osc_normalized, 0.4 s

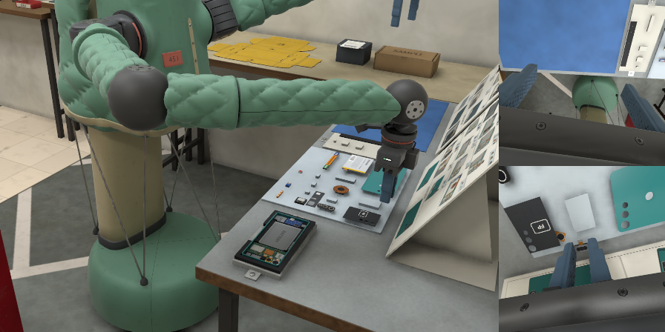R 895 -157 48, 0 0 -100, -11 99 0, 17. L 694 317 316, 0 0 -100, 0 -100 0, 110. Camera 1212 -1102 600, -52 72 -46, 80 60 3

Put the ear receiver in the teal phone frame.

[-0.155, -0.432, 0.111, -0.004, -0.011, -0.539, 0.72, -0.002, -0.001, 0.002, 0.000, 0.000, 0.000, -1.00]
